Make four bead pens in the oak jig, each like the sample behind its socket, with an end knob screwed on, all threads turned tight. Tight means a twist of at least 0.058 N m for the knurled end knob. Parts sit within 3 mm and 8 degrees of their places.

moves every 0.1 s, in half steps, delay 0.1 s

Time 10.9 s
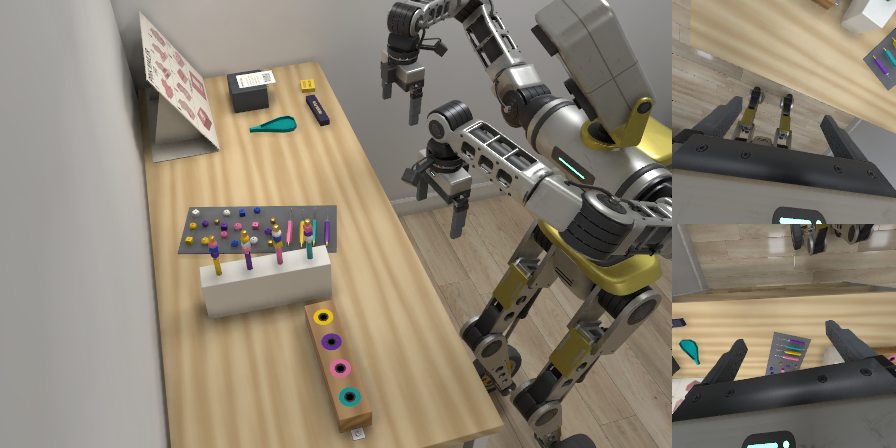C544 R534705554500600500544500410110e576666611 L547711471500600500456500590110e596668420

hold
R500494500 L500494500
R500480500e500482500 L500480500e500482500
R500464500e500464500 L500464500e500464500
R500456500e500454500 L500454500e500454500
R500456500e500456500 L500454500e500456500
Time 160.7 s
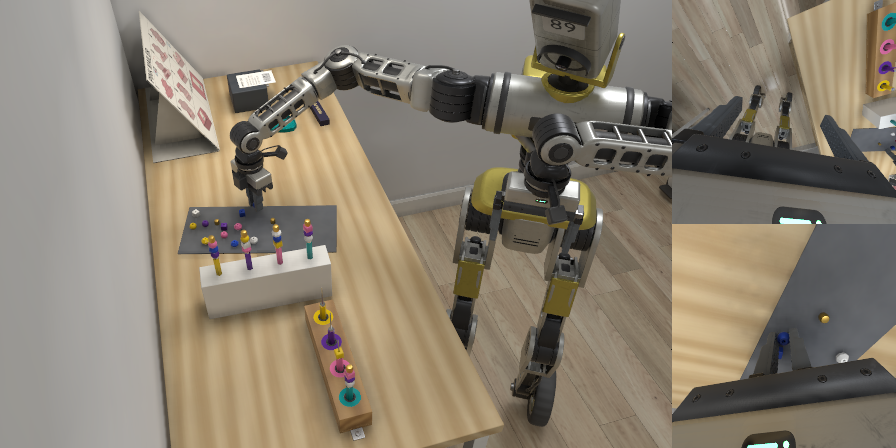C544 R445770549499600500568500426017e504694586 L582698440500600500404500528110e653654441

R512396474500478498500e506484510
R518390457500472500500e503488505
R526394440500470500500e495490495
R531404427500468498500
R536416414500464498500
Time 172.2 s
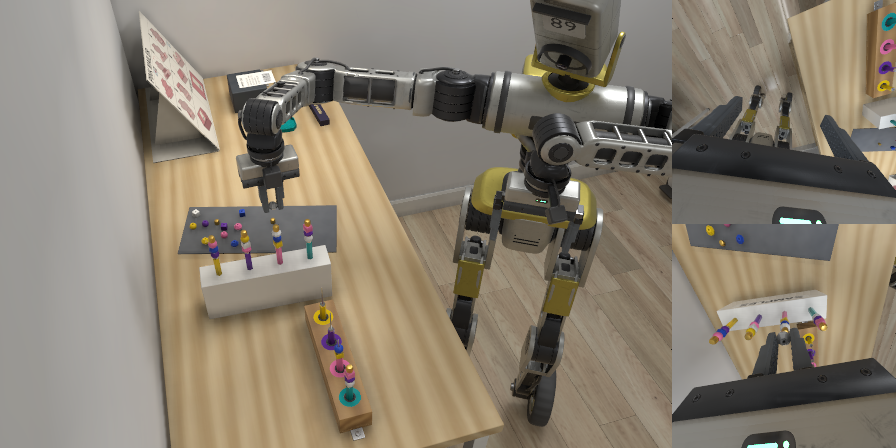C544 R468715481500600500594500534018e487683547 L582698440500600500404500528110e653654441

R560484391500478500500e506472405
R561494389498480500500e512478404
R561504389498480500500
R560518393500480500500
R557530394500482500500
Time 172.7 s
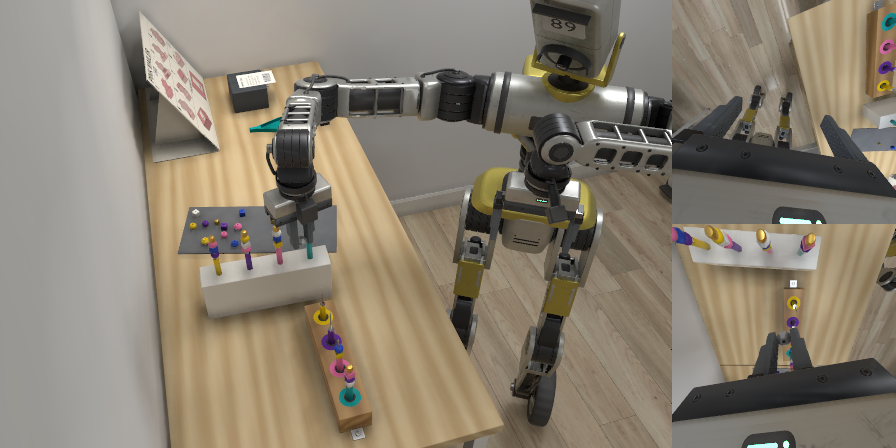C544 R486712448500600500585500553018e490677515 L582698440500600500404500528110e653654441

R554548400498484500500
R550568409498484501500
R537578430498486501500
R523580456498490500500
R511568478500494500500e511520486
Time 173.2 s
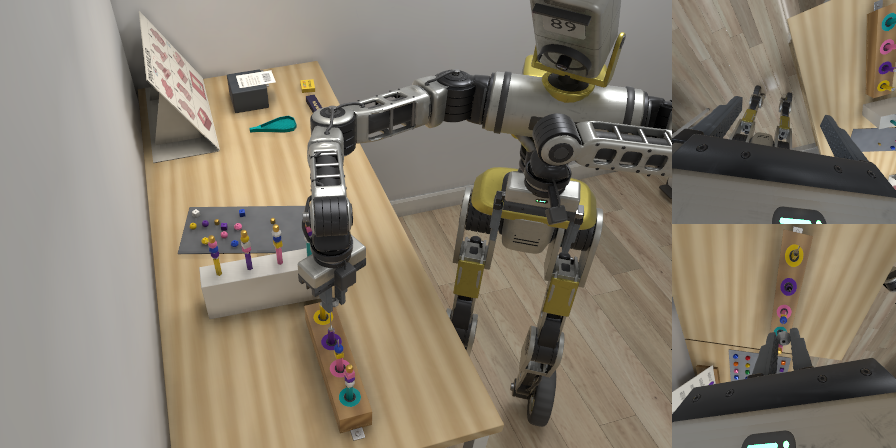C544 R499728425500600500576500565018e499683496 L582698440500600500404500528110e653654441

R502548492 Le500496502
R500524498
R500510502
hold
hold
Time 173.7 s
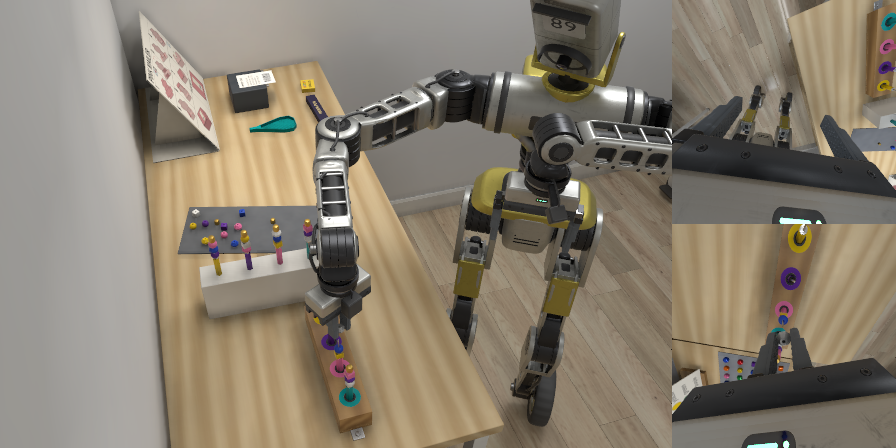C544 R500737423500600500575500566018e499684496 L582698440500600500404500528110e653654441

hold
R498514500
R496528499
R498530500
R500524500
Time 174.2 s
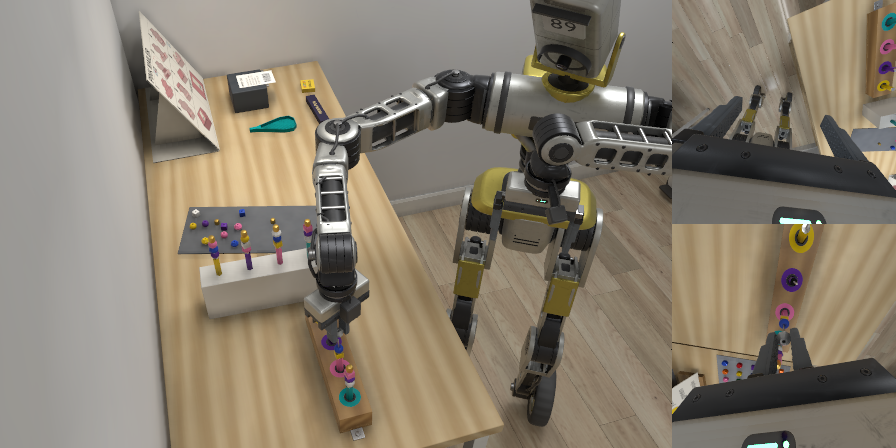C544 R499741423500600500575500566018e499685495 L582698440500600500404500528110e653654441

R500520500
R500516500
R502518500
R504524501
R502522500
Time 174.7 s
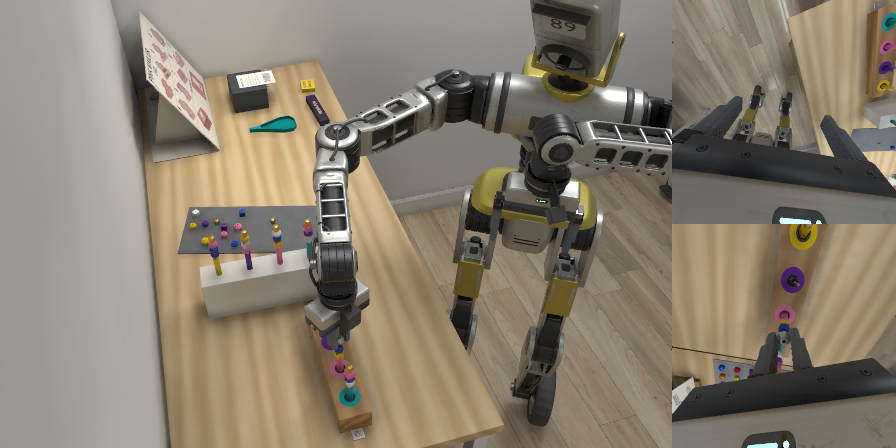C544 R499747423500600500575500566018e499688495 L582698440500600500404500528110e653654441

R500512498
R500504498
hold
hold
R500500502500498500510
R500500502500498500505
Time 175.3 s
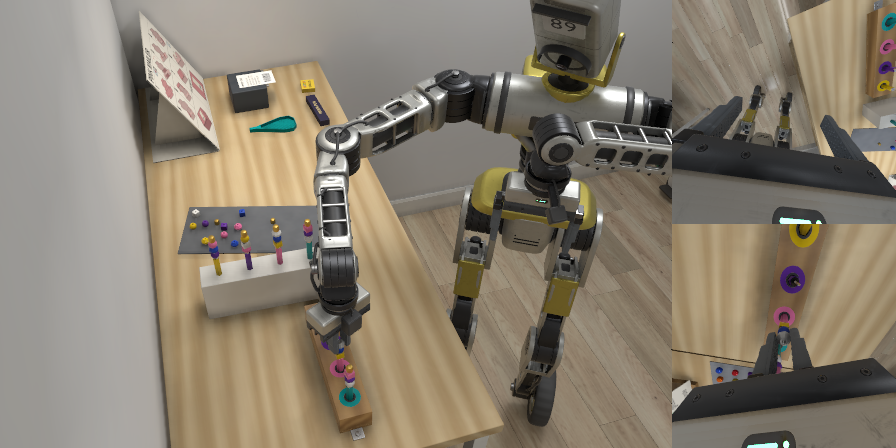C544 R500749423500600500575500566018e500689495 L582698440500600500404500528110e653654441

hold
hold
R500488500
R500468500
R498442501
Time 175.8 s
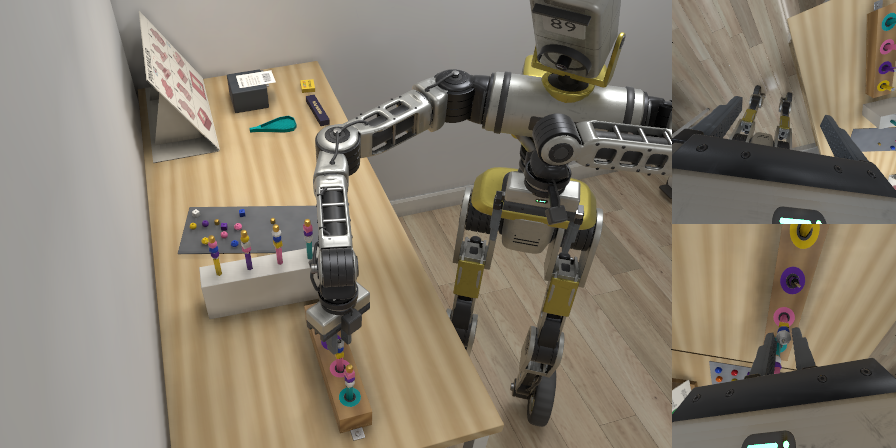C544 R499747423500600500575500567023e499688496 L582698440500600500404500528110e653654441

R495418505
R485404519
R471396538
R454404557
R441418570
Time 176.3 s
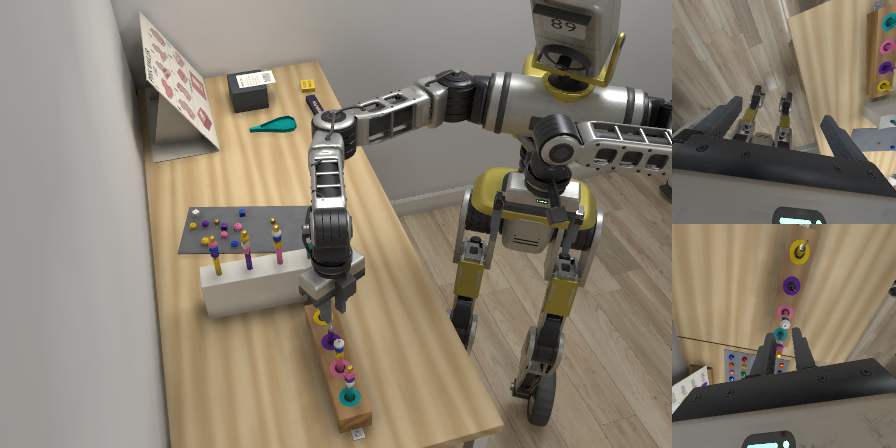C544 R495723429499600500575501567023e496679502 L582698440500600500404500528110e653654441

R432436581
R426450588
R423466593e474492576
R421478594503498503500e480496577
R418488596504494507500
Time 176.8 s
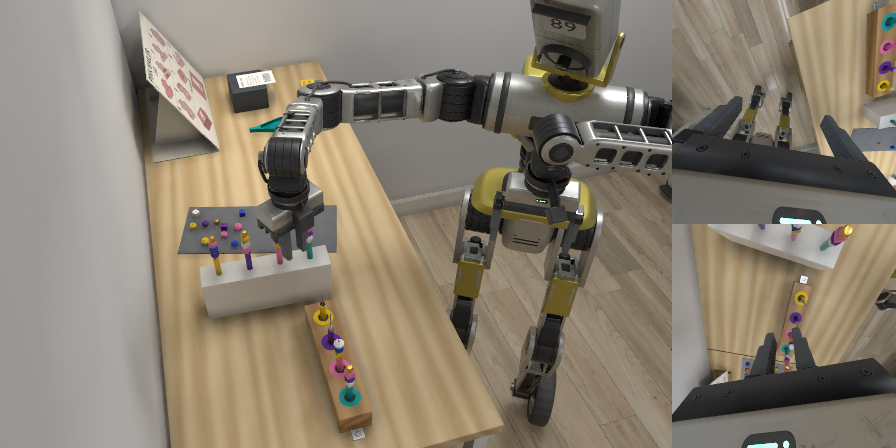C544 R477709450499600500575501566023e489676518 L582698440500600500404500528110e653654441

R418498596506492510500
R418508598508492510500
R418518598508492510500
R418528596508492510500
R421538593510492511500
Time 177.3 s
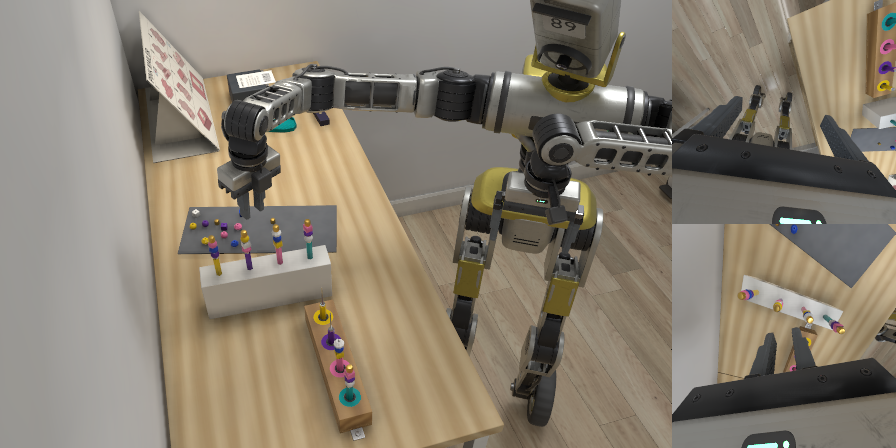C544 R455709476491600505570502571023e486679537 L582698440500600500404500528110e653654441

R423548591510492511500
R426558588509492512500
R430568582509490512500
R435578575510490511500
R441588566508492510500
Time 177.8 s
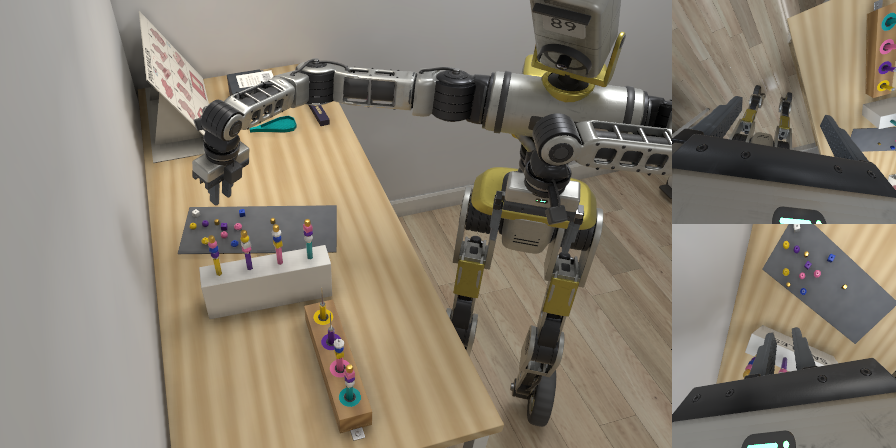C544 R433726503480597513563502578023e488685553 L582698440500600500404500528110e653654441

R450598558508492510500
R460606548508492510500
R469614538508494508500
R478608526506496508500
R487594511505496505500
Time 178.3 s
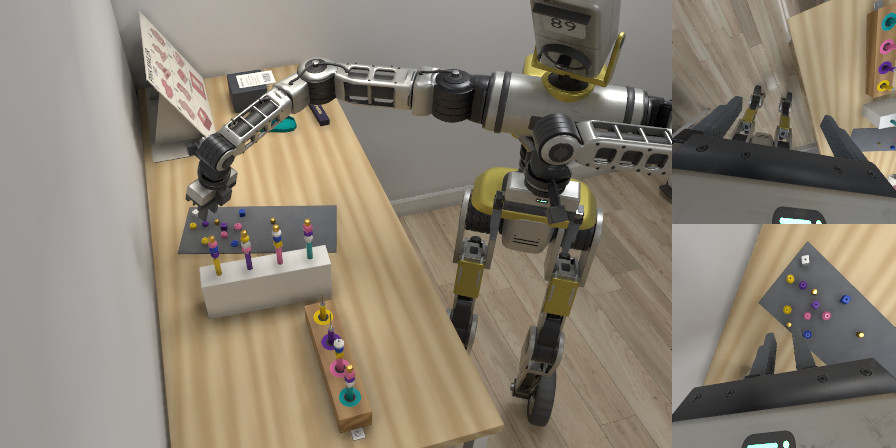C544 R421754517471594520557500582023e488687554 L582698440500600500404500528110e653654441

R495572505503496503500
R500548500501498502500
R500526500
hold
hold
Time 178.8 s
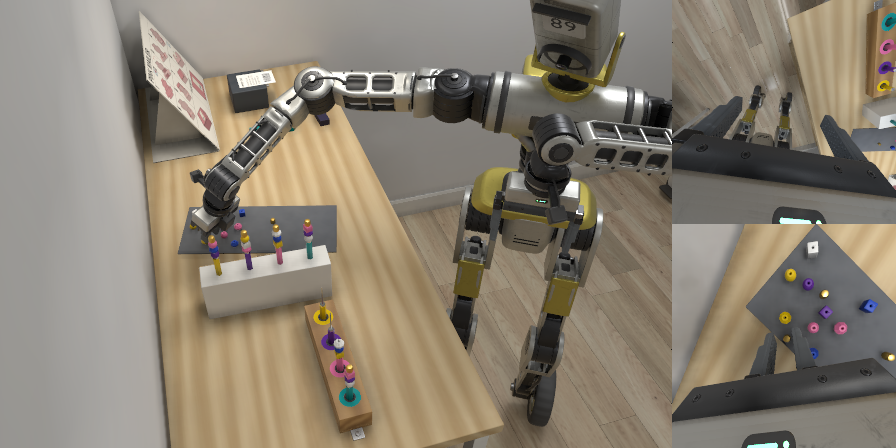C544 R420769518469593521556500583023e487689550 L582698440500600500404500528110e653654441

hold
hold
R502516499
R502530499
R502534500
R500530500
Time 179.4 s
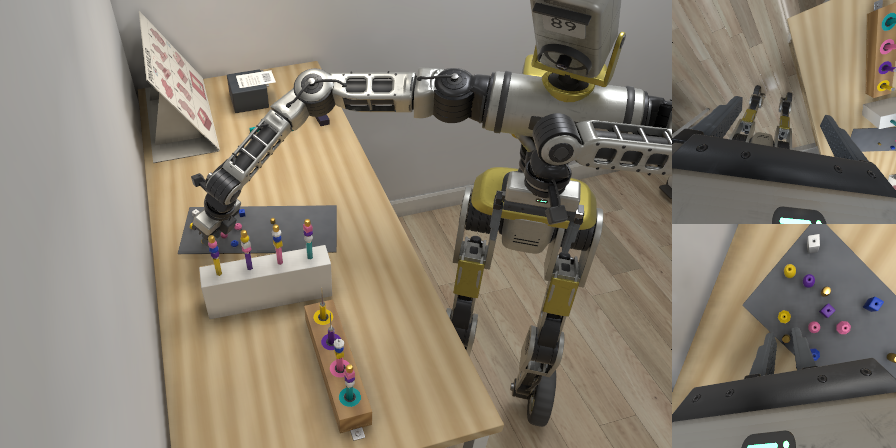C544 R421773517469593521556500583023e487690548 L582698440500600500404500528110e653654441

R500524500
R500516500
hold
R500502500
hold
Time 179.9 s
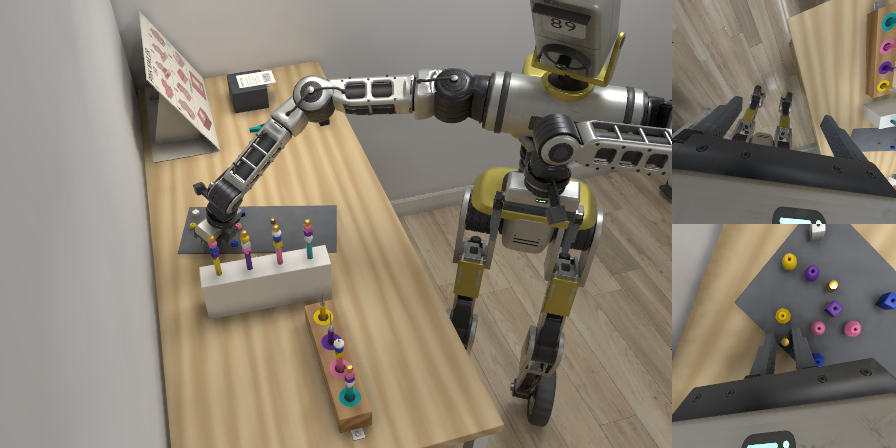C544 R421778518469593521556500583023e487691546 L582698440500600500404500528110e653654441

hold
R500500500500500500485
hold
hold
hold
R500488500
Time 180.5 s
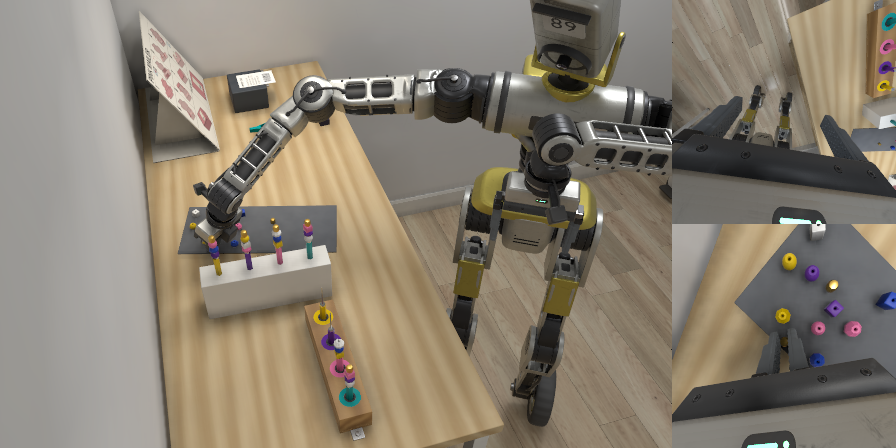C544 R421778517469593521556500583012e487691546 L582698440500600500404500528110e653654441

R500468500
R502442499
R505418497
R509398490
R517386481
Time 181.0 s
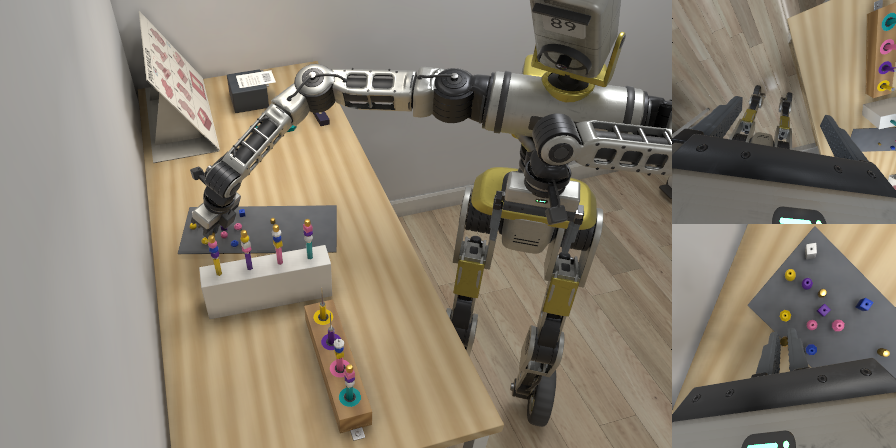C544 R421763517469593521556500583012e487688552 L582698440500600500404500528110e653654441

R528384469
R536388459
R545396447500498498500
R554404437501492496500
R562416426500480492500
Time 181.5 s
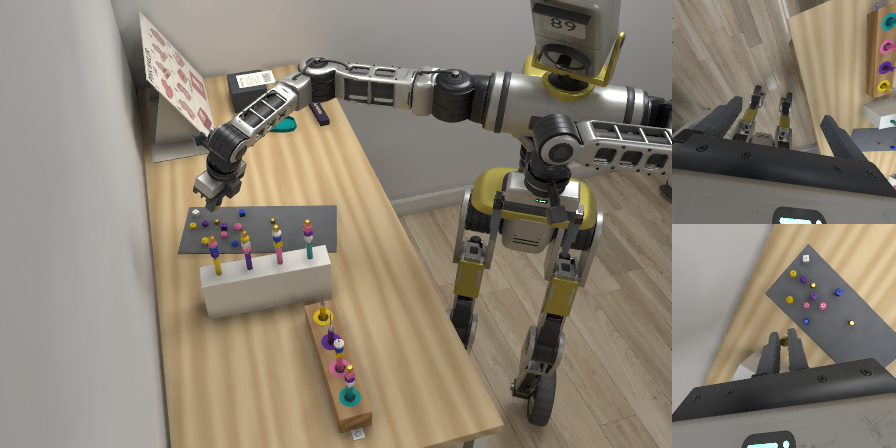C544 R432730505469593520554500584012e488685555 L582698440500600500404500528110e653654441

R568426419500464490500
R574438412499450487500
R577448407499442487500
R577458405498438489500e498486456
R579468406496436489500e498486454
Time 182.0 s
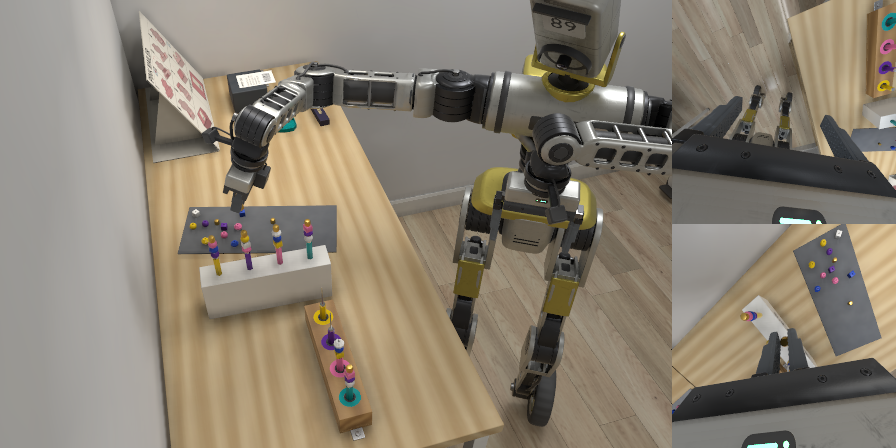C544 R450715483472596507516497599012e487684547 L582698440500600500404500528110e653654441

R581478406496434491500e500488457
R579488406495432495500
R579496406494432499500
R580506404492432500500
R580516404491434502500
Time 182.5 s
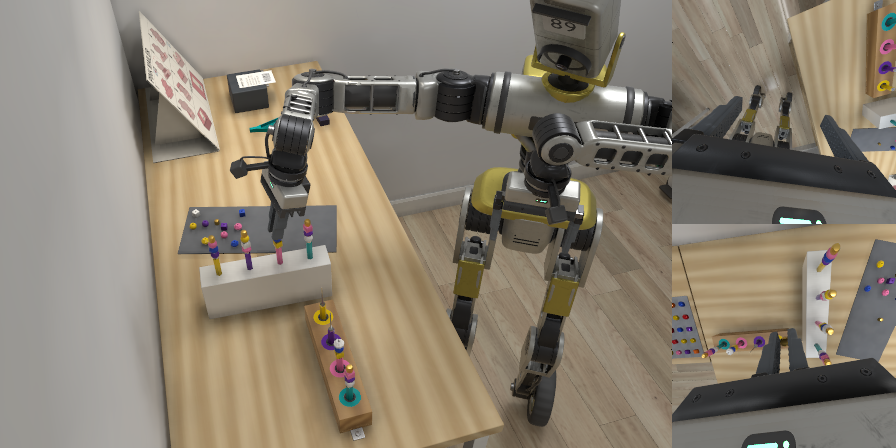C544 R474711455479597486448502586012e486681531 L582698440500600500404500528110e653654441

R579528406491436504500
R576546411492438506500
R570566418492442508500
R554578435490450508500e506520475
R534580461492462506500e502518492
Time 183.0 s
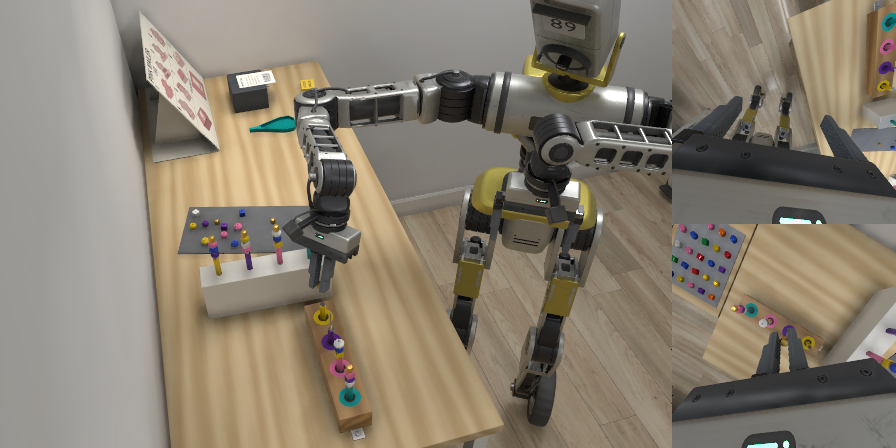C544 R493725432486594469411502545012e488685520 L582698440500600500404500528110e653654441

R515566481495476505500
R506548493497488503500
R500528498498496501500
R498512501
hold
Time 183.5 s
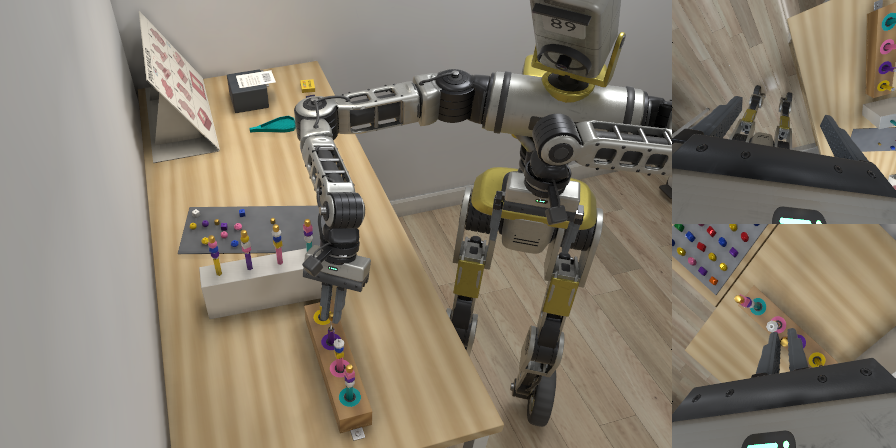C544 R495737429487593464406500534012e488688520 L582698440500600500404500528110e653654441

hold
hold
R508502481
R515506462
R517510461
R513512472
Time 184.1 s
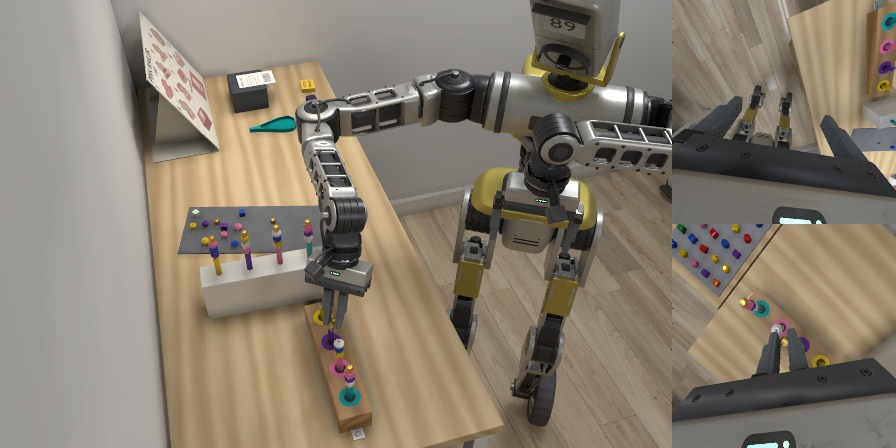C544 R497737425487593465406500534012e489688516 L582698440500600500404500528110e653654441

R505510487
R501510496
R500514500
R500518500
R500516500
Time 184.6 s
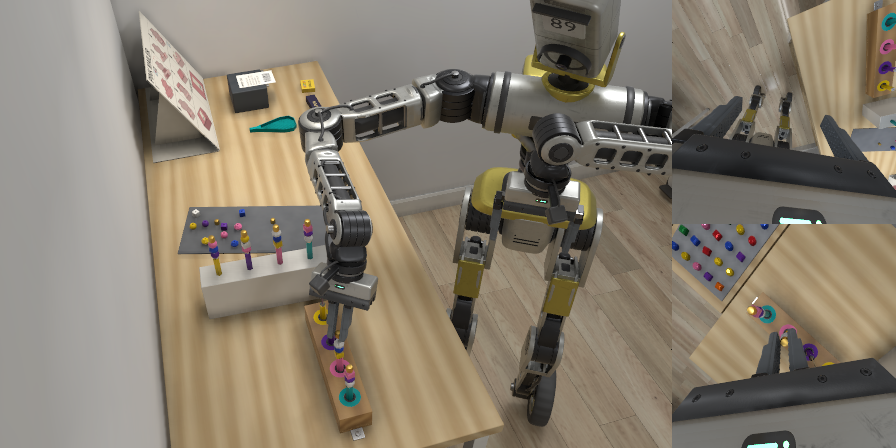C544 R499741422487593465406500534012e491690512 L582698440500600500404500528110e653654441

R502512500
R502510500
R502506499
hold
R500502500
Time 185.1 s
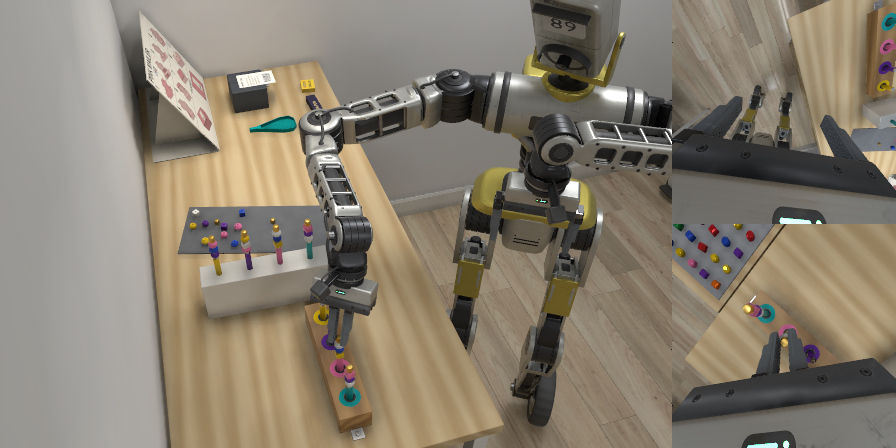C544 R499744421487593465406500534012e491691512 L582698440500600500404500528110e653654441

hold
hold
R500502500500500500510
R500502500500500500507
hold
hold
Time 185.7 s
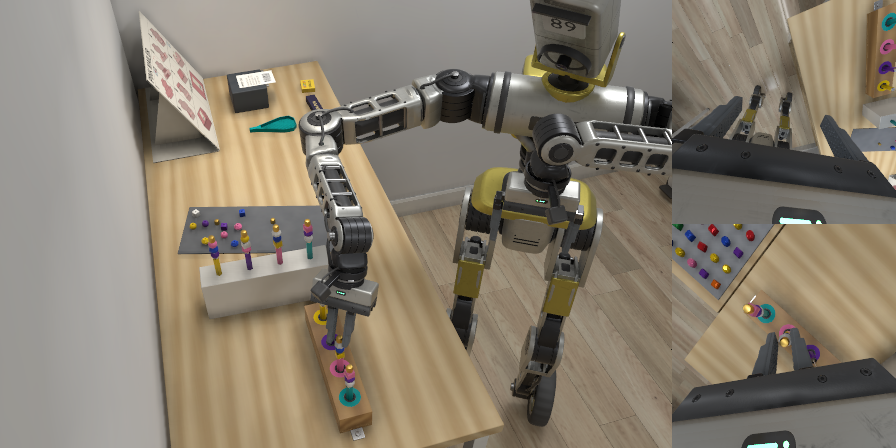C544 R499744421487593465406500534019e491691512 L582698440500600500404500528110e653654441

R500498500504500499500
R500498502512500494500
R501500502520500492500
R501502502529500490500
R501502504534500487500
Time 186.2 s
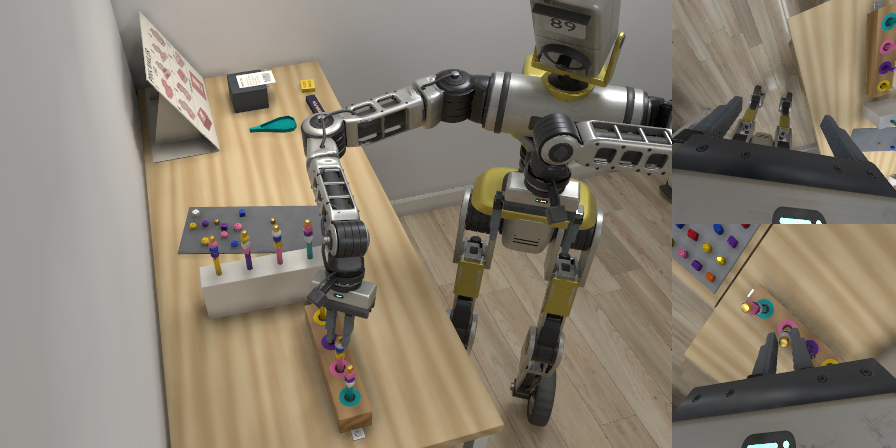C544 R499744422492597478406500534019e494690506 L582698440500600500404500528110e653654441

R503502505534500487500
R503502505527500492500
R501502502518500494500
R500502502509500496500
hold
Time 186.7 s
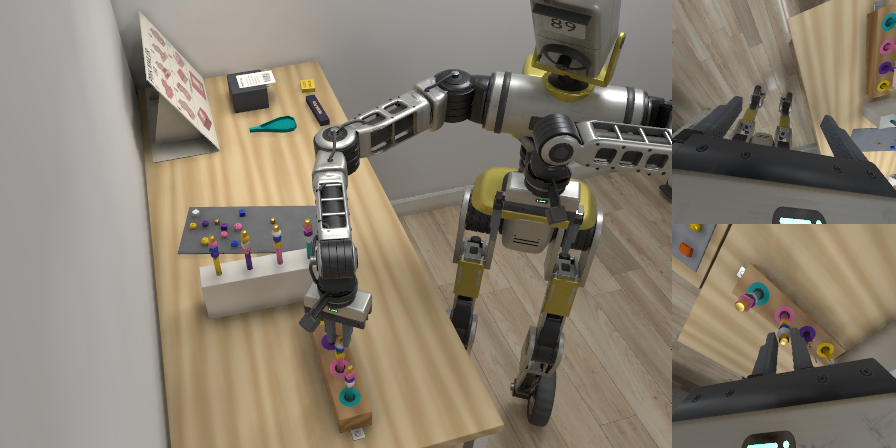C544 R499745423501600499406501534019e499690496 L582698440500600500404500528110e653654441

hold
R500500500500500500489
hold
hold
hold
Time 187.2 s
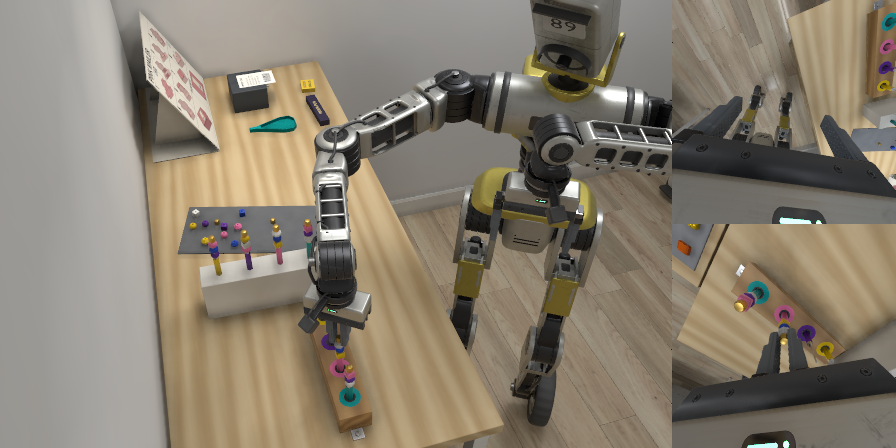C544 R499745423501600500406501534012e499690496 L582698440500600500404500528110e653654441

R500500500500508502500
R500500500500548502500e499494498
R500500500500592500500
R500500500500612500500
R500500500500614500500
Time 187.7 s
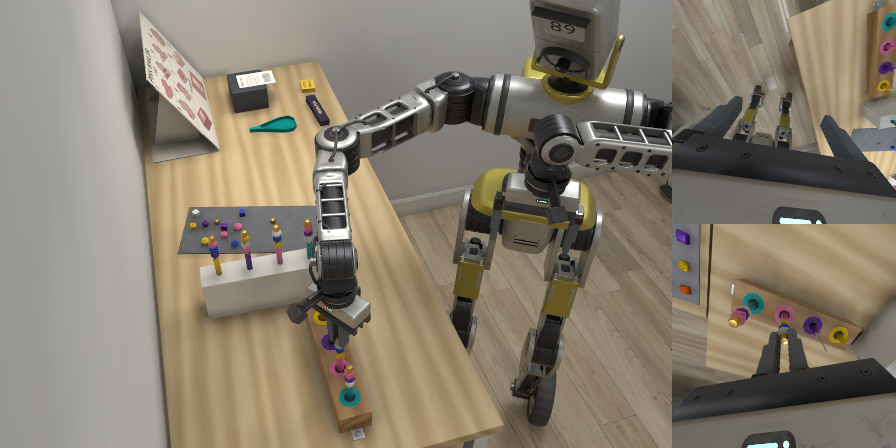C544 R499745423500600499439500579012e499689496 L582698440500600500404500527110e653655442

R500500500500614500500e501498496
R500500500500616498500
R500500500500616498500
R500502500500616500500
R500500500500616500500e500500500
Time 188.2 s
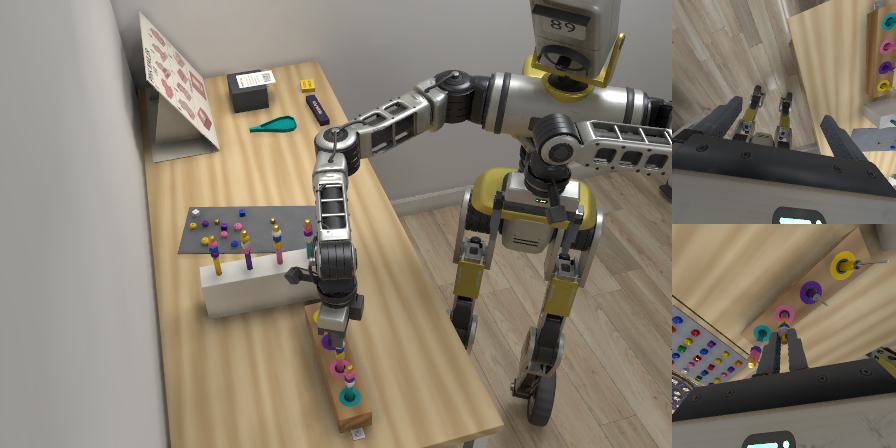C544 R499745423500600500541500591012e499690496 L582698440500600500404500528110e653654442

R502500500500616500500
R500500498500616500500
R500500498500616500500e501496496
R500500500500616500500
R500500500500616500500
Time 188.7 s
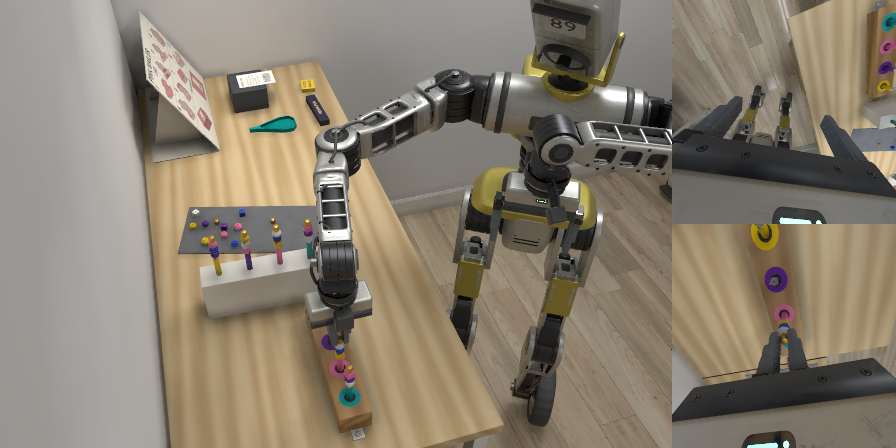C544 R499745423499600500599501517012e500690495 L582698440500600500404500527110e653654441

R500500500500616500500
R500500500500616500500
R500500500500616500500e500498500
R498500500500616500500
R498500500500616500500
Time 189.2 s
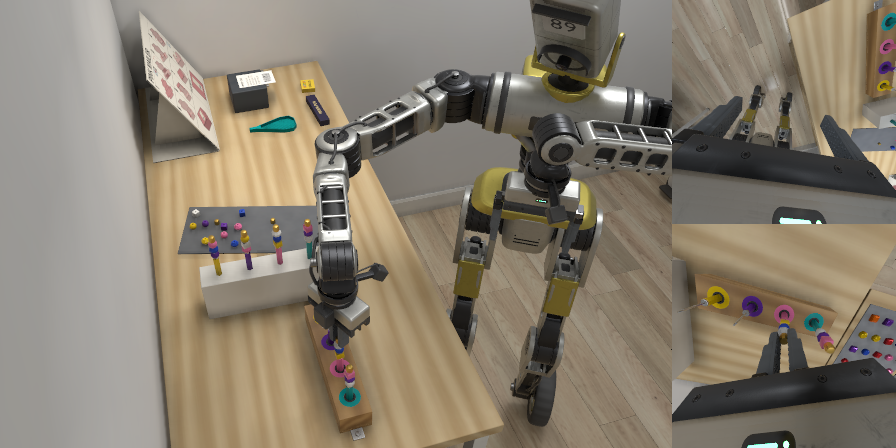C544 R500745423500600501561501421012e500690495 L582698440500600500404500528110e653654442

R500500500500616500500
R500500500500616502500e499502504
R500500500500616502500
R500500500500616500500
R500500500500616500500e500500502
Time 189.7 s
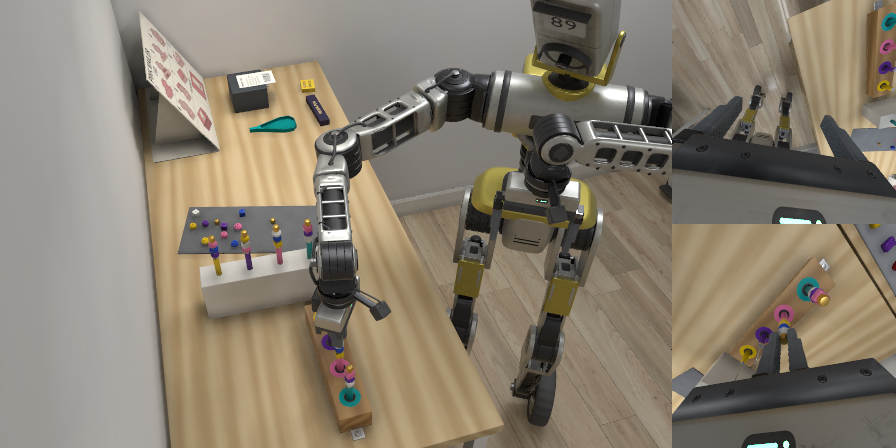C544 R500745423500600500449500414012e500692495 L582698440500600500404500528110e653654441

R500500500500616500500
R500500500500608500500
R500500500500568500500
hold
hold
